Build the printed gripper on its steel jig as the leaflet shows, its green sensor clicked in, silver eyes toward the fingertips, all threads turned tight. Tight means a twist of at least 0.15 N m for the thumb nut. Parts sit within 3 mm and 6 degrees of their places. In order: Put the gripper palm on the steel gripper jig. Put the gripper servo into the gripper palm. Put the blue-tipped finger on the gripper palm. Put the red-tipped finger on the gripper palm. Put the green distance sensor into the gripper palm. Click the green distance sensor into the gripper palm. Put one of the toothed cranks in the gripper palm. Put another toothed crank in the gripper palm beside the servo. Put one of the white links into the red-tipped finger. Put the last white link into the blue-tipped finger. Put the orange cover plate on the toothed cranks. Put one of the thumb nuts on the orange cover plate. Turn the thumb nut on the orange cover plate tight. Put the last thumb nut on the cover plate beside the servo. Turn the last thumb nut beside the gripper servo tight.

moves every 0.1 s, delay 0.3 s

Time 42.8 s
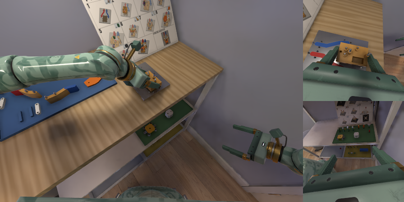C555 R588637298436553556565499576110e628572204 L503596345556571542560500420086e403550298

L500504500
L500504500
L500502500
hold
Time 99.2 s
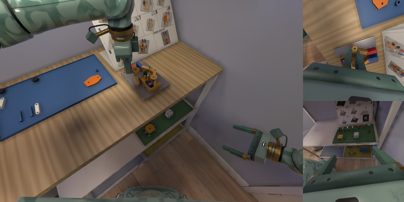C555 R588637298436553556565499576110e628572204 L484582342500600499497501600012e419528306

L508512499500504500500
L502507500500502500500
L500503499
hold
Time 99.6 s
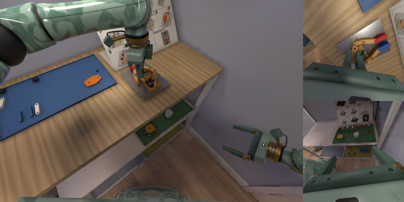C555 R588637298436553556565499576110e628572204 L493587341500600499515501599012e428533308

hold
L500502500
L500505500501500500500
L500506499
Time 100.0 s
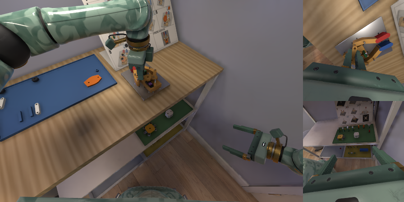C555 R588637298436553556565499576110e628572204 L493589341500600499516501599012e428534308

L499505499
L499504499
L500504500
L500505500
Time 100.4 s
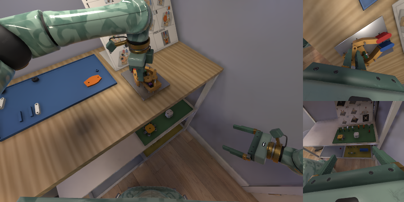C555 R588637298436553556565499576110e628572204 L493591341500600500516500599012e428535308

L500506500
L500504499
hold
hold
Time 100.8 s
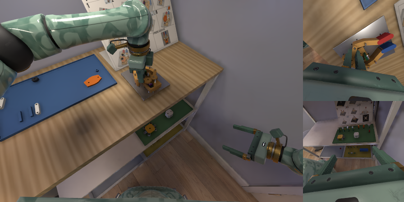C555 R588637298436553556565499576110e628572204 L493593341500600500516500599012e428537308

L500500500500500500510
L500500500500500500507
hold
L499498499
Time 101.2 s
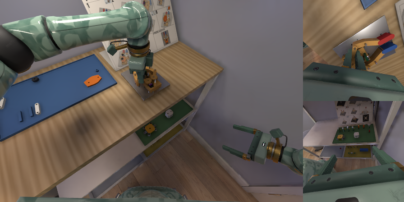C555 R588637298436553556565499576110e628572204 L493593341500600500516500599012e428537308

L498491498
L494483498500499500500
L483478495500496500500
L471479491500494500540
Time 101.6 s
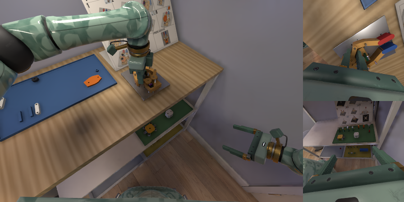C555 R588637298436553556565499576110e628572204 L493593341500600500516500599019e428537308

L458483487500491500540
L449488485499489500540
L444494483499488500511
L442498482499488500500
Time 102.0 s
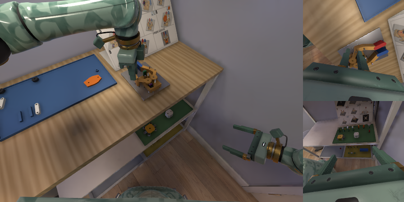C555 R588637298436553556565499576110e628572204 L484585338500600501510499599039e421532306

L442501482499488501500
L443503483499488501500
L443505483499488500500
L442507483499488500500
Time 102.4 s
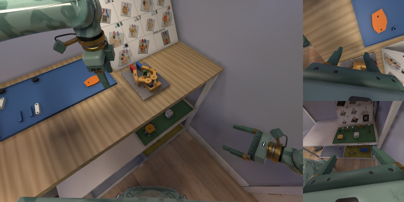C555 R588637298436553556565499576110e628572204 L461583332501600500493500600065e400529297

L442509482499488501500
L443510482499488501500
L444511483499488500500
L444512483499488500500
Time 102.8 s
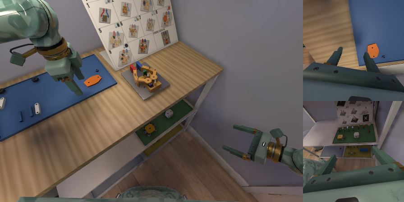C555 R588637298436553556565499576110e628572204 L437585325501600500475500597065e382531281

L447514484499489501500
L452514485500490501500
L460513488500491501500
L468512490500493501500
